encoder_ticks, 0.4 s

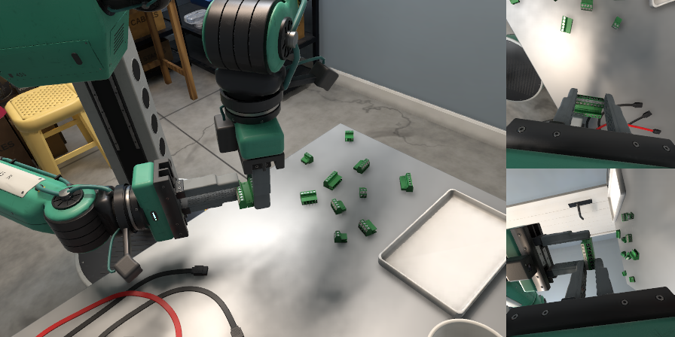R joints 63 -20 -73 47 -36 38 1, 548 435 111, -19 98 0, -1 0 -100, 14. L joints -40 119 29 98 113 -72 -57, 557 473 117, 0 -6 -100, 98 21 -1, 40. Torso joints 576. Camera 939 515 473, -76 -9 -64, -2 99 -12
2767,1820,1212,2581,1640,2479,2054,14,1588,3400,2381,3161,3338,1232,1395,40,576

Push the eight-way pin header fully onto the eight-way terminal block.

2766,1807,1217,2569,1641,2482,2045,0,1581,3397,2389,3165,3354,1245,1398,31,576
